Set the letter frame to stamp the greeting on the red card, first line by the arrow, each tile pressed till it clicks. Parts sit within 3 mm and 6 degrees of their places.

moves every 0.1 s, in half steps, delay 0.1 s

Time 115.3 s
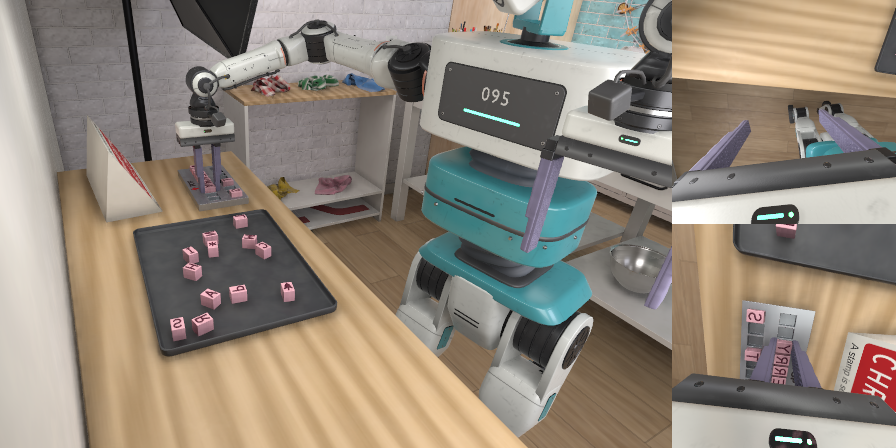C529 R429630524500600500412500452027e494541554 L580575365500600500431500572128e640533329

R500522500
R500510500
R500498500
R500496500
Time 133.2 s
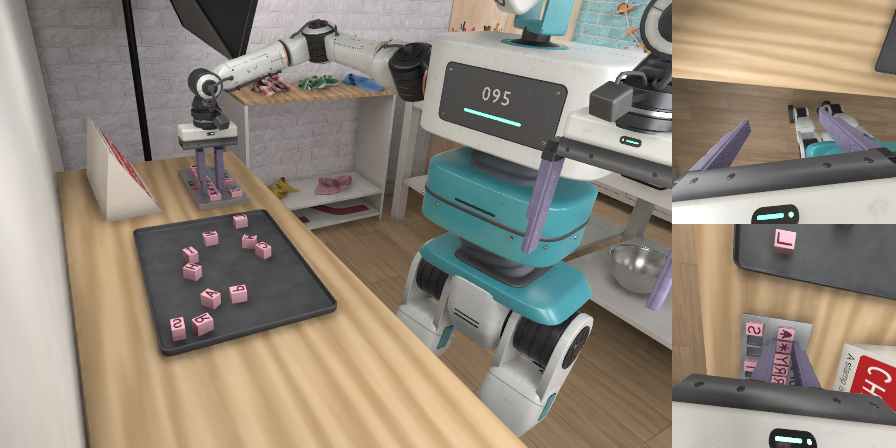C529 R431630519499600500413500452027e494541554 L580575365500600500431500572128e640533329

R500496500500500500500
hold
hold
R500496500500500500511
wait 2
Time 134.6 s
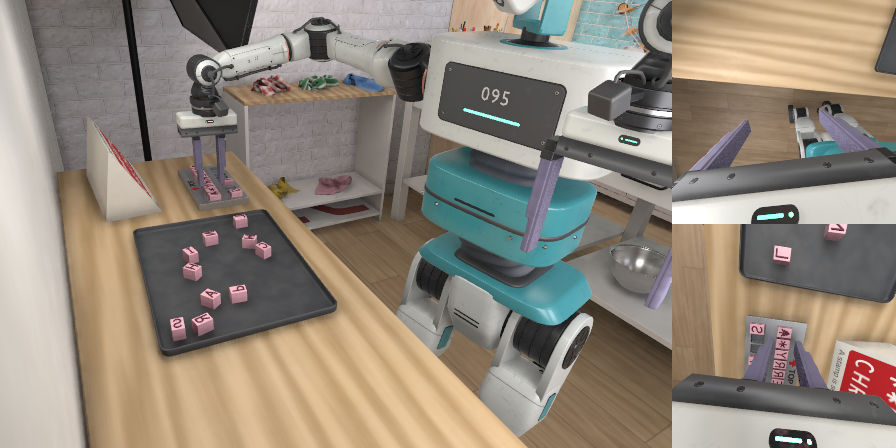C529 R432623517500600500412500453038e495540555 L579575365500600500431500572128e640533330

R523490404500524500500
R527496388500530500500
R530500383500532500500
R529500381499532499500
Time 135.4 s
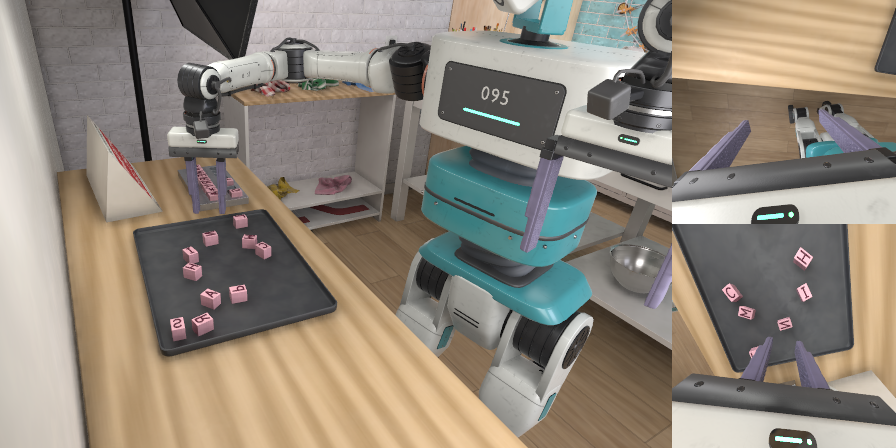C529 R443619470500600501400500493042e479552536 L579575365500600500431500572128e640533329

R527500383500532500500e464528407
R530500380497532500500e469524401
R532502381497532500500e478524401
R530504386500530500500e483518395
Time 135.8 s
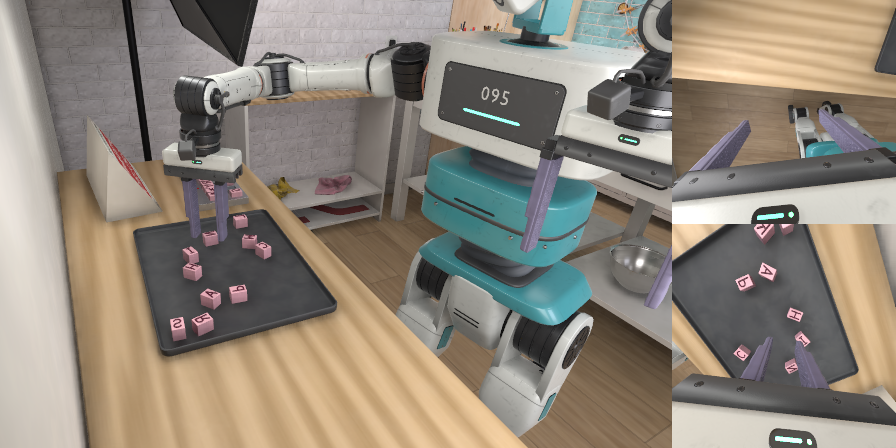C529 R449619444500600500401500517042e470557516 L579575365500600500431500572128e640533329

R524508397500526500500
R520512412499522501500
R516518439499516501500
R510520459499512501500
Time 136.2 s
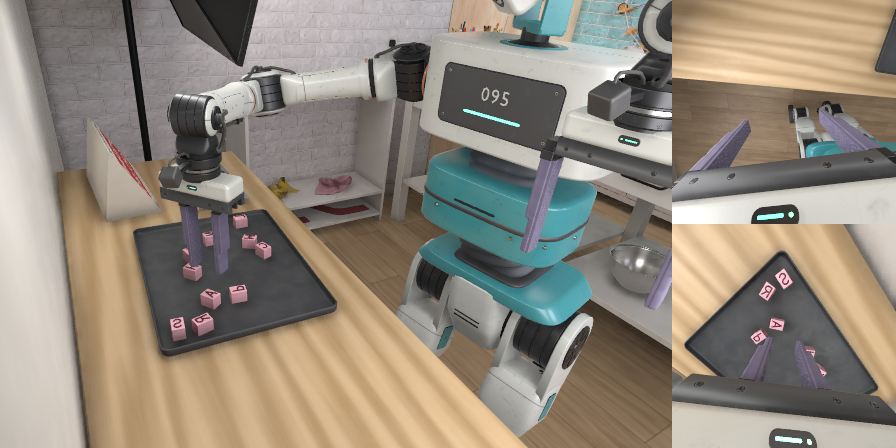C529 R455621422501600501407500537042e468561495 L579575365500600500431500572128e640533329

R506518477
R503514489
R500510497
hold
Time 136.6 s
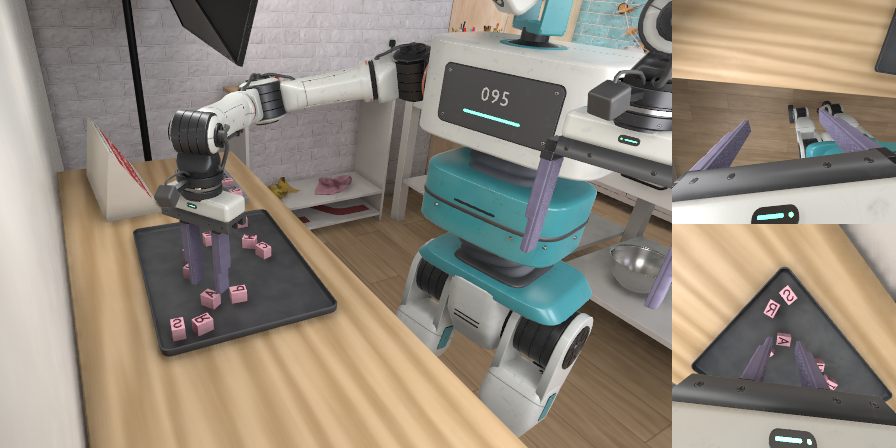C529 R456625416500600500409500542042e469563489 L579575365500600500431500572128e640533329

R500502500500502500500
R500500500
hold
hold
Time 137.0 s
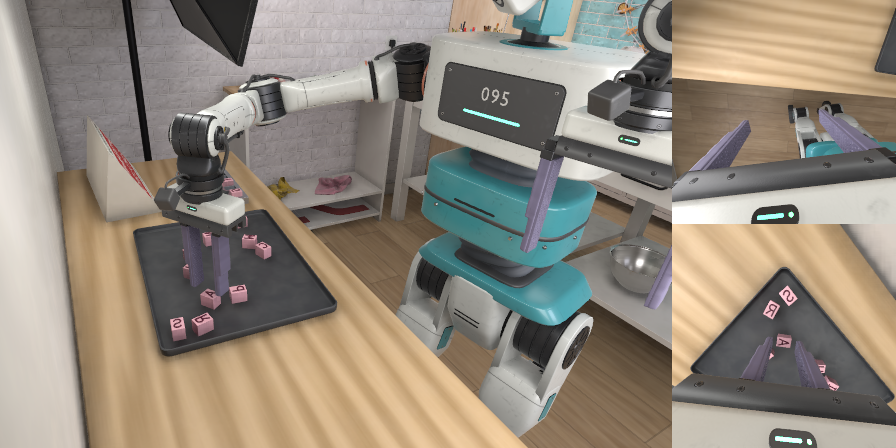C529 R456625415500600500409500542042e469563489 L579575365500600500431500572128e640533330

R500512500
R500524500
R500526500
R500520500
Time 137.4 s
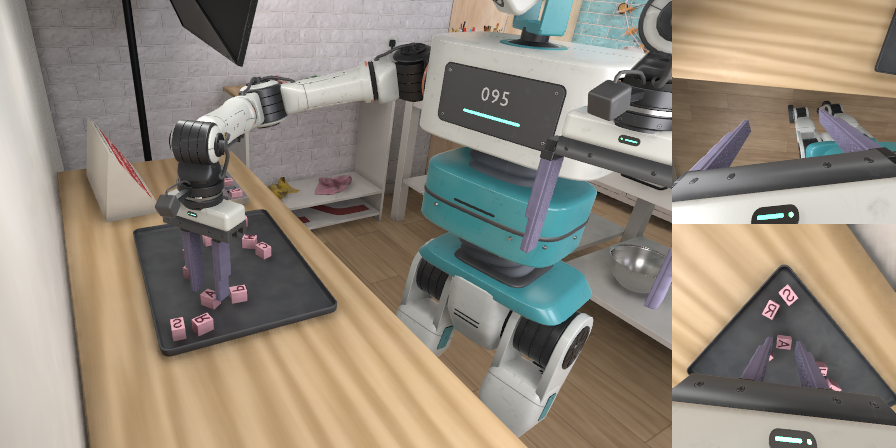C529 R456628416500600500409500542042e469564489 L579575365500600500431500572128e640533329

R501514501
R500508500500500500460
R499504499500500500460
R500500500500500500460
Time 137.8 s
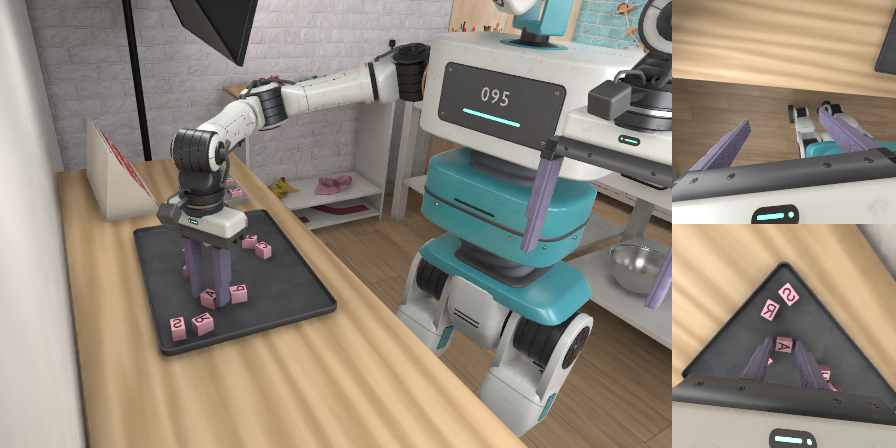C529 R456631416500600500409500542042e469565489 L579575365500600500431500572128e640533329

R500500500
R500500500500500500472
hold
R500496500
R500480500
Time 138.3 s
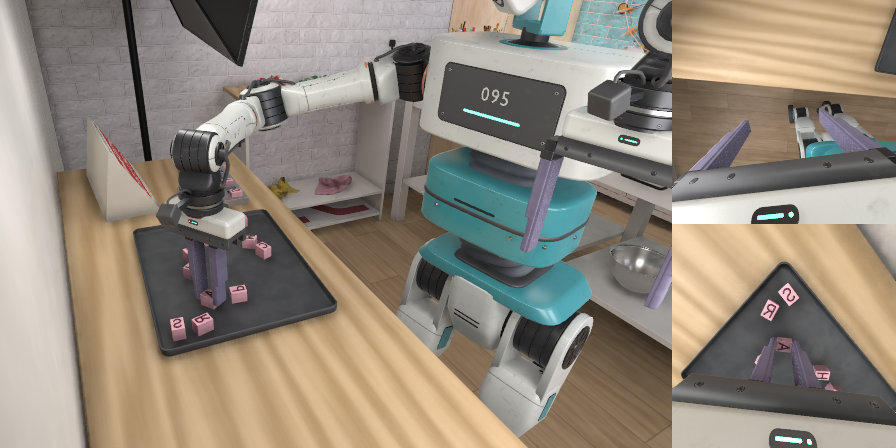C529 R456631416500600501409500542027e469565489 L579575365500600500431500572128e640533329

R500462500
R499454507500498500500
R497454517500496500500
R496462541500490500500
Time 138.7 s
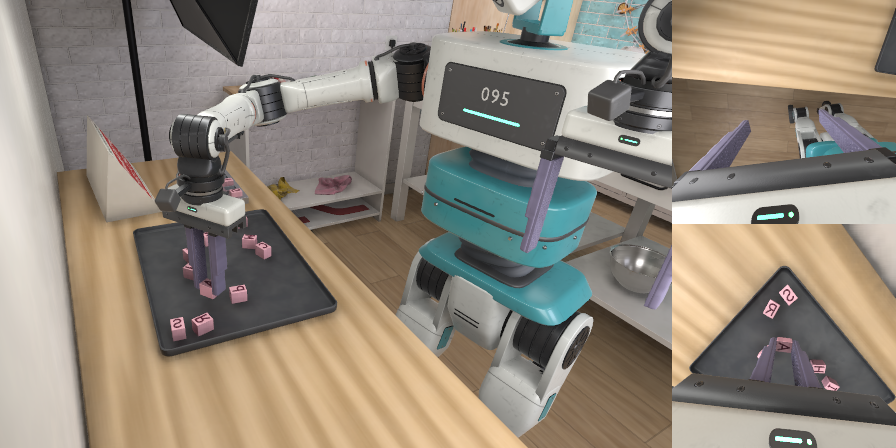C529 R456625416500600500409500542027e468563490 L579575365500600500431500572128e640533329

R493474564500484500500
R487486592501478499500
R485496613501474499500
R485498624500470497500
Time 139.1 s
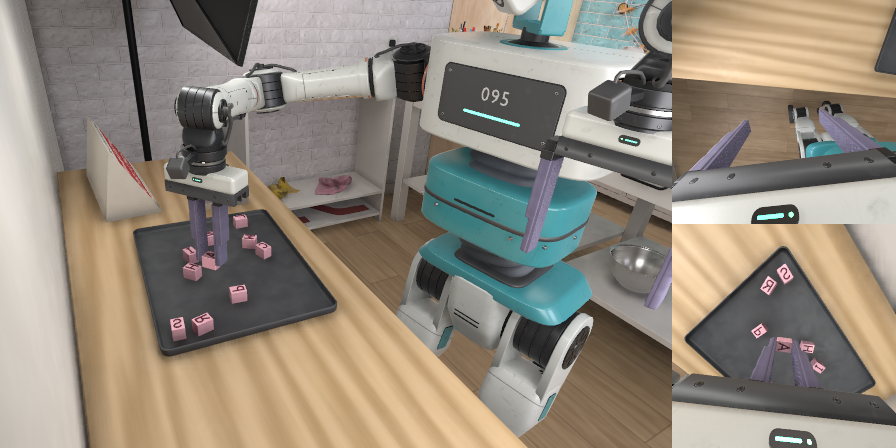C529 R454618430499600500405499531027e468559503 L579575365500600500431500572128e640533330

R484500629501468499500
R483500630501468499500
R483500630501468499500
R484500631501468499500
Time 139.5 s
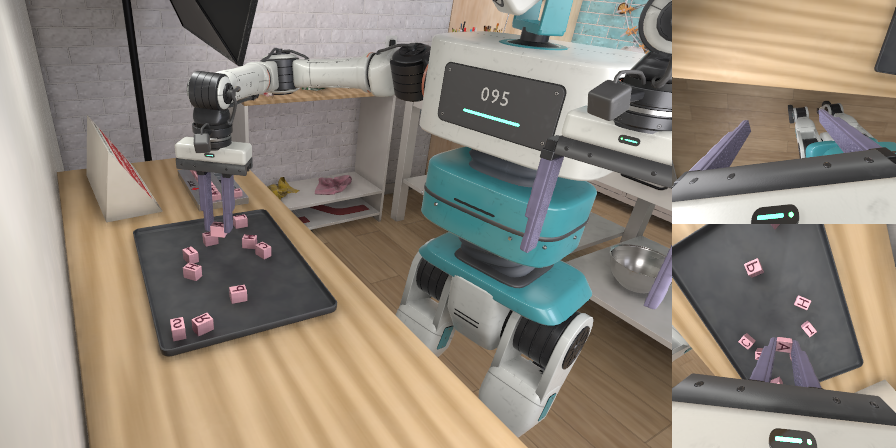C529 R451618457500600500400500508027e475555529 L579575365500600500431500572128e640533330

R484500631500468500500
R484500631500468500500
R484500631501468499500
R481500631501468499500
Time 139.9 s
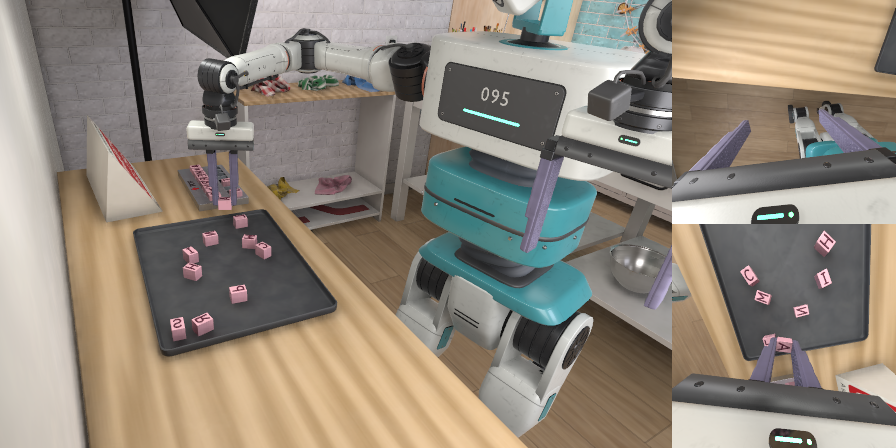C529 R448618486500600499401500484027e489545549 L579575365500600500431500572128e640533329

R481502629500468500500
R484506614501470501500e551472534
R488510596501476501500e537486523
R490514569501482501500e525488514
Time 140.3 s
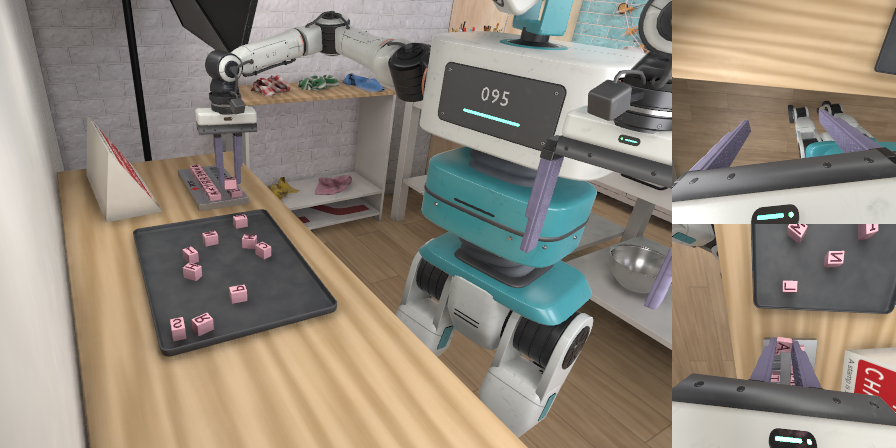C529 R445619511500600499407500464027e502537560 L579575365500600500431500572128e640533329

R494518548501488499500
R497516525501494499500
R499512513
R499506504501498501500
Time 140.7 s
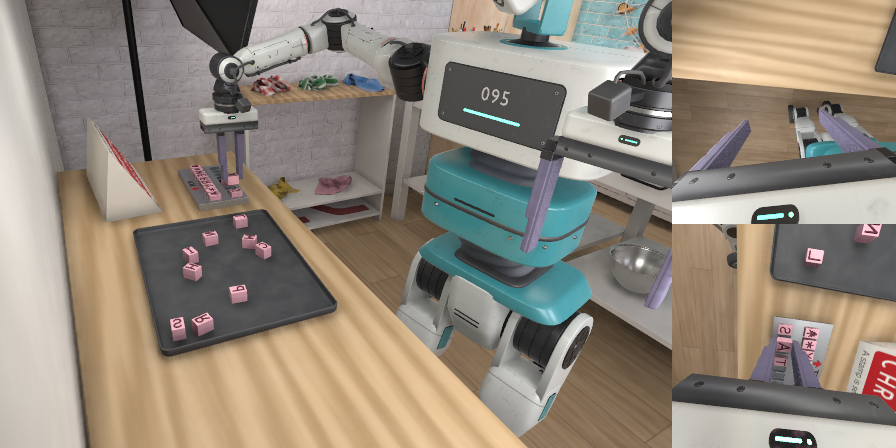C529 R443622525501600500412500452027e506535561 L579575365500600500431500572128e640533329

R500502500
hold
hold
hold
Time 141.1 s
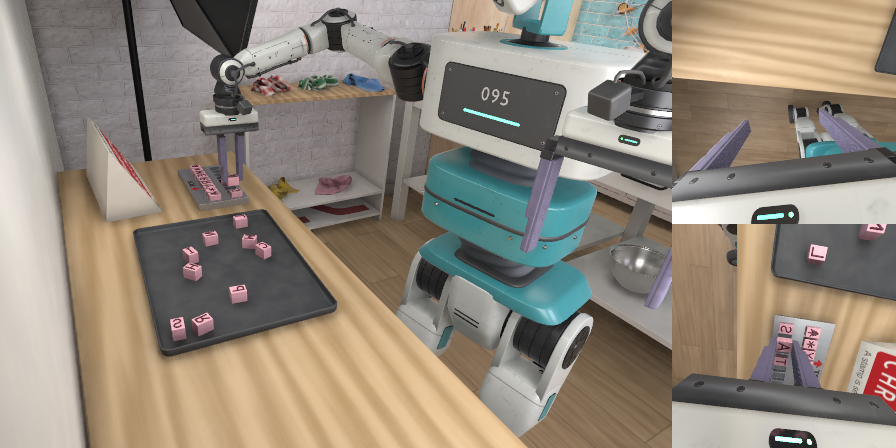C529 R443623526500600501413500452027e506535561 L579575365500600500431500572128e640533330

R501512499
R501522499
R500520500
R499516499
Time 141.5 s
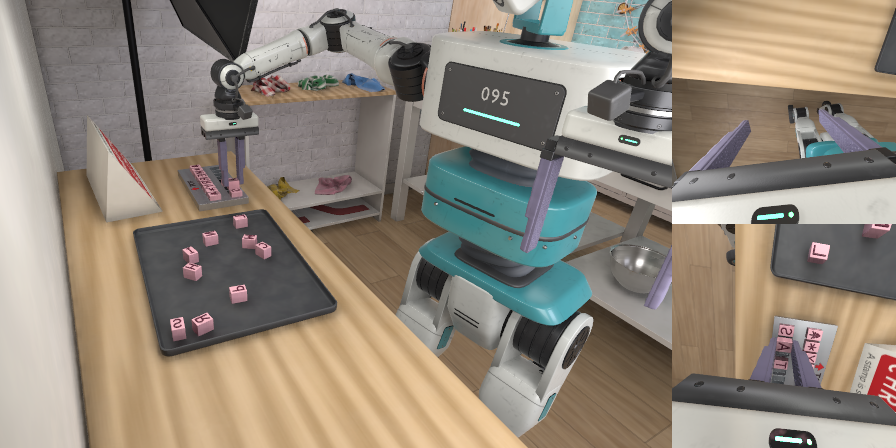C529 R443626526500600501413500452027e505535561 L579575365500600500431500572128e640533330

R500516500
R500518500
R500524500
R500528500
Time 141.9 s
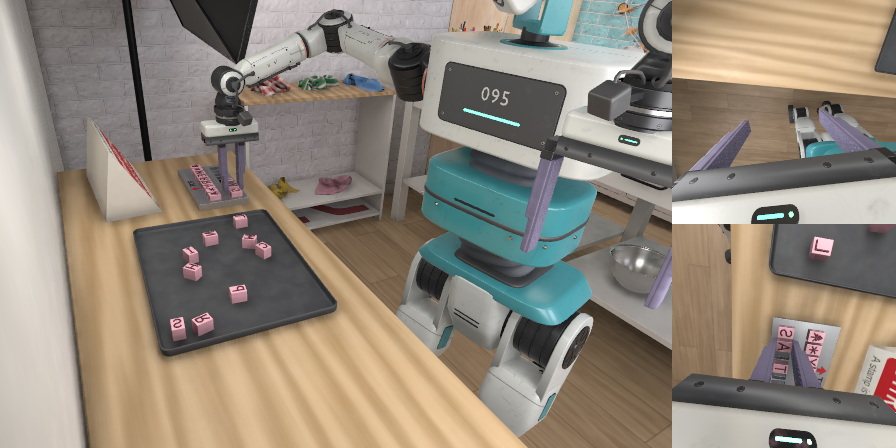C529 R443630525500600500412500452027e504536561 L579575365500600500431500572128e640533330

R500524500
R500522500
R500510500
R500498500
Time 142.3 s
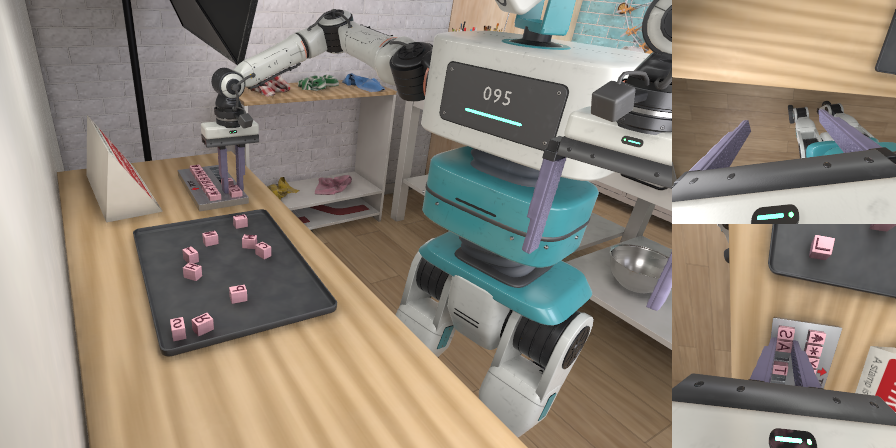C529 R443630525500600501412500452027e503536560 L580575364500600500431500572128e640533329

R500496500
hold
R500494500
hold
R500494500500500500511
hold
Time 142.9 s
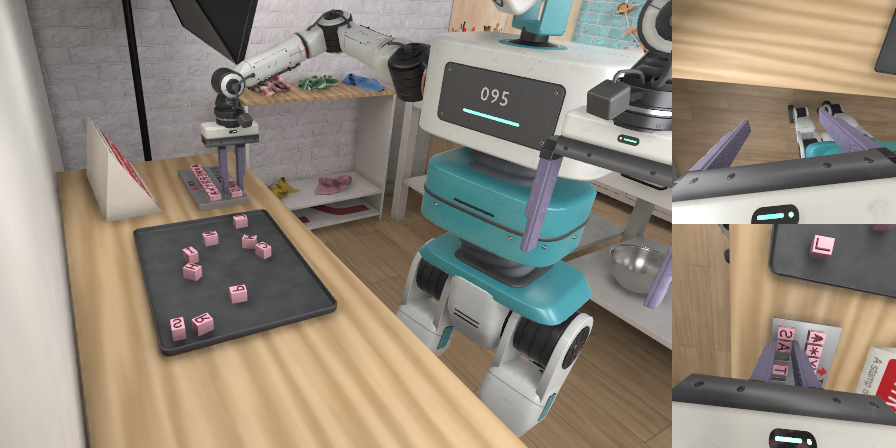C529 R443630525500600500412500452027e504535560 L579575365500600500431500572128e640533329

hold
hold
R501498499
R501484499
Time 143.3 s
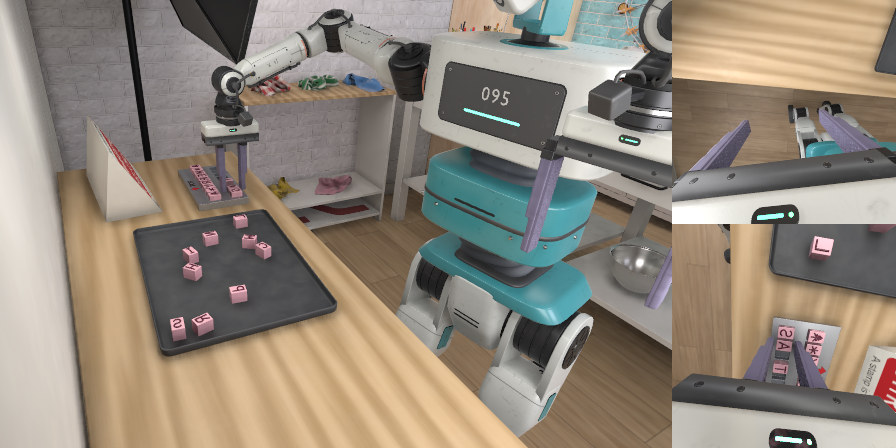C529 R443630526500600500412500452038e504535561 L579575365500600500431500572128e640533329

R501466499
R504460490499504499500
R509466477499508499494
R516476456500512500500
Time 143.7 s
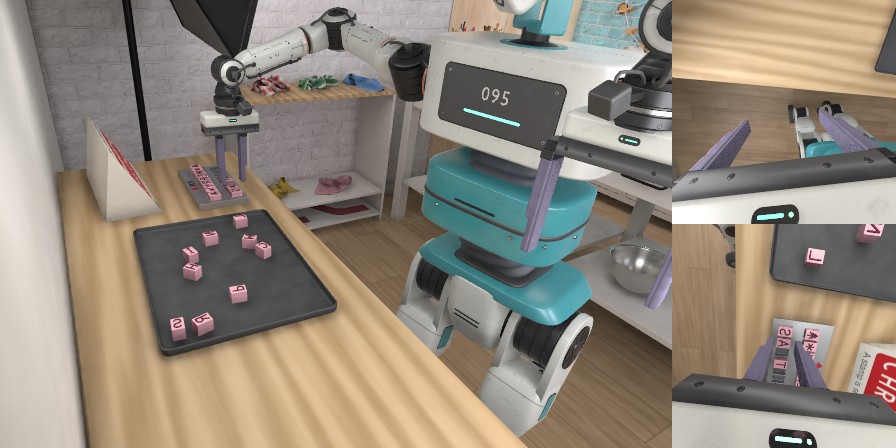C529 R444623524500600500412500453038e506534561 L579575365500600500431500572128e640533329

R524484434500516500500e490510496
R533492411500524500500e477518489
R537496395500528500500e463526480
R540498390501530499500
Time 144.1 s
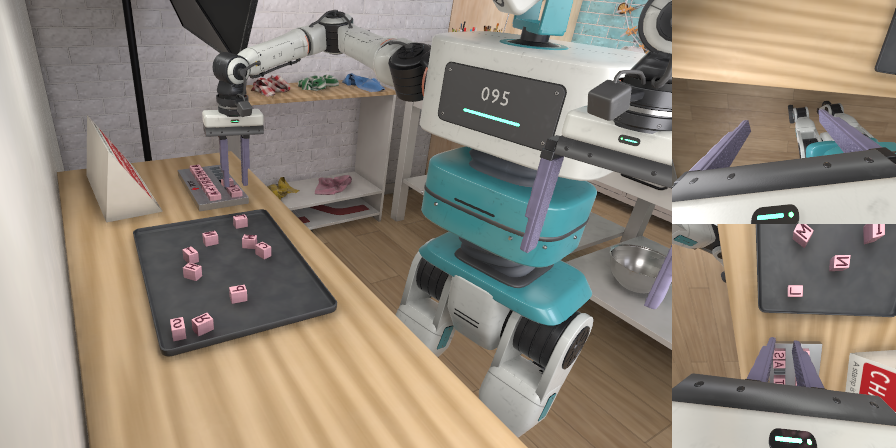C529 R450620508500600500406500467032e503536560 L579575365500600500431500572128e640533329

R540500390500530500500
R541504388499530499500
R540504390499530499500
R536508403499526499500
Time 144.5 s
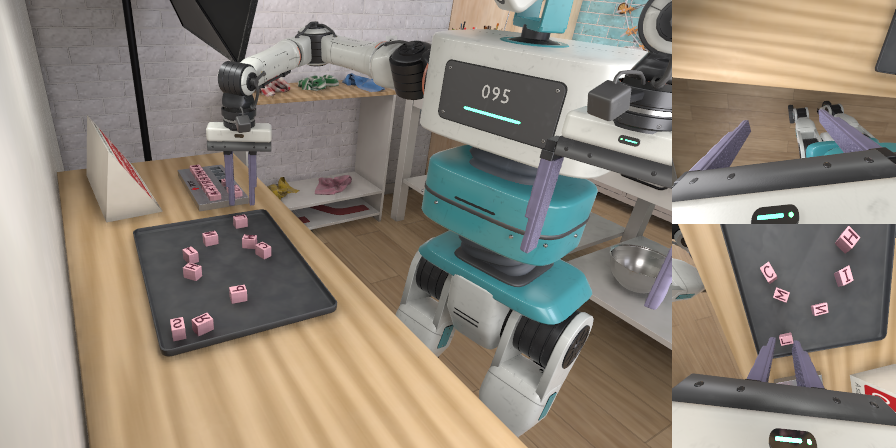C529 R458620483500600500401500489032e492543552 L579575365500600500431500572128e641533329

R529512421500522500500
R521518442500516500500
R516520459497512500500
R509518477
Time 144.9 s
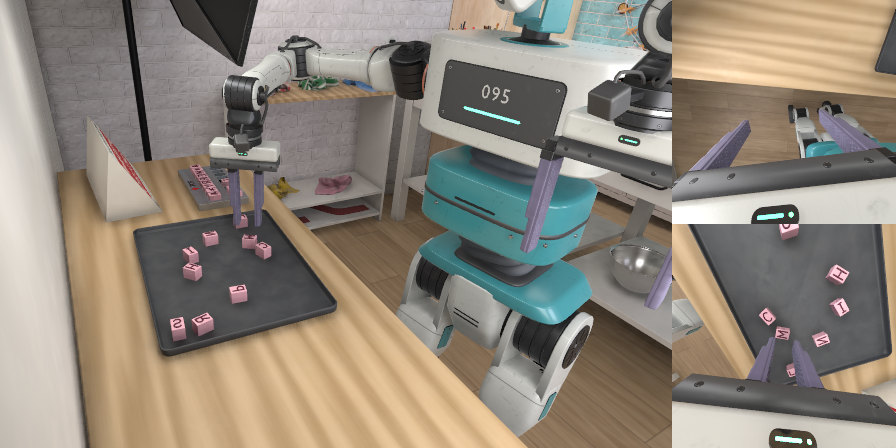C529 R463623467500600501400500504032e482550541 L579575365500600500431500572128e641533329

R504514490500502500500
R500510497
hold
hold
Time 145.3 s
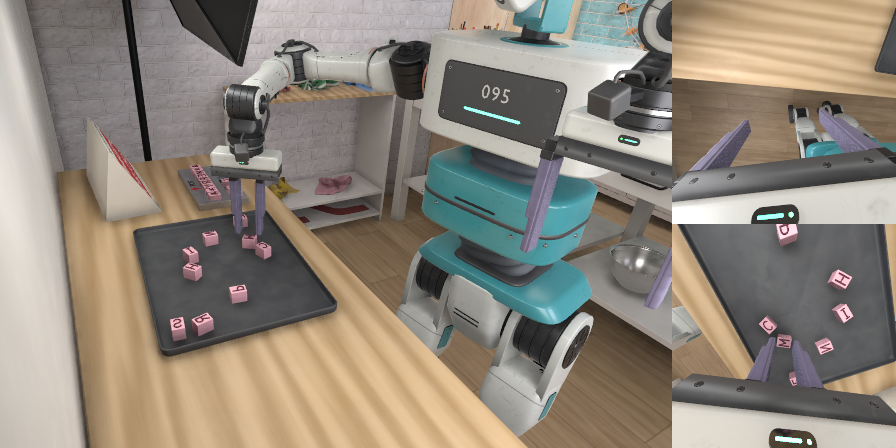C529 R464625465500600501400500506032e480552538 L579575365500600500431500572128e641533329

hold
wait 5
R501512501
R501524501
R500528500
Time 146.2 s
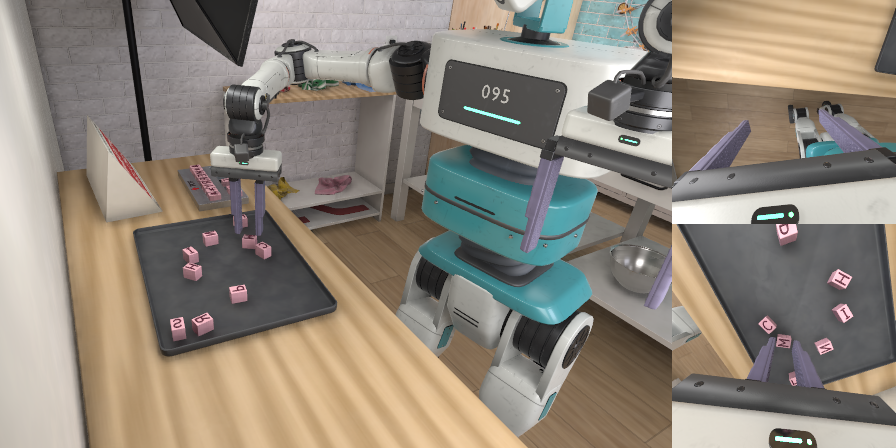C529 R464626465500600500400500506032e480552538 L579575365500600500431500572128e641533329

R500522500
R500514500
R500506500500500500468
R500502500
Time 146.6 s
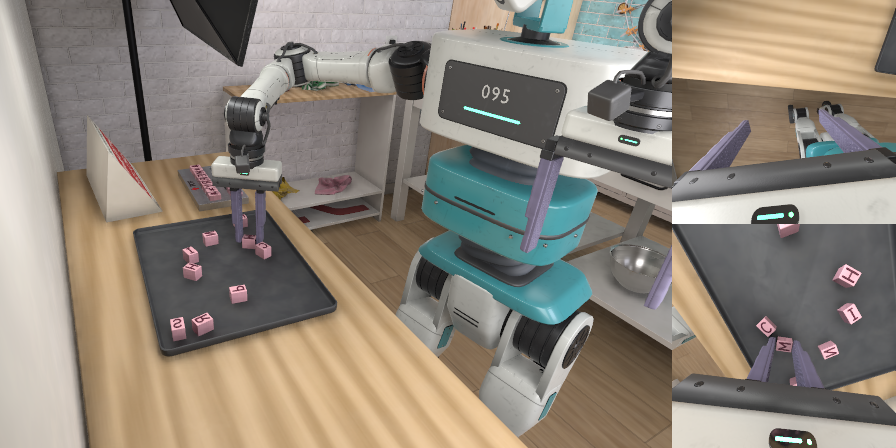C529 R464631465500600501400500506032e480553538 L579575365500600500431500572128e641533329

hold
hold
hold
hold
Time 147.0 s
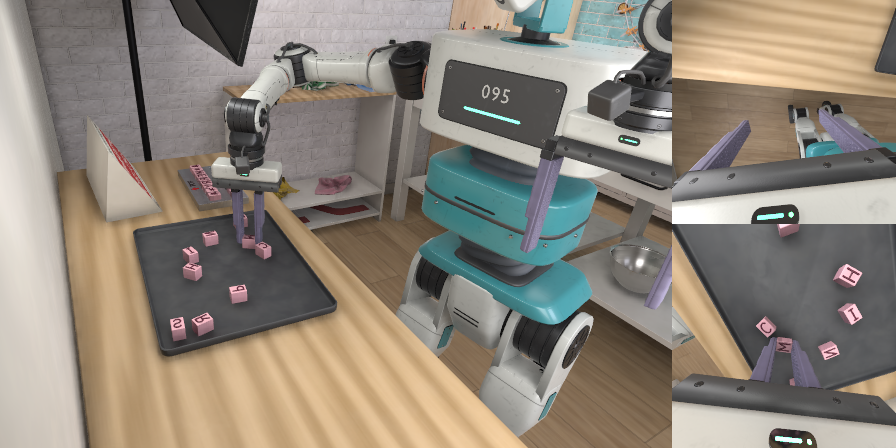C529 R464631465500600501400500506027e480553538 L579575365500600500431500572128e641533329

R500496500
R500480500
R499462501
R497454506500506500500
R497454511500514500500
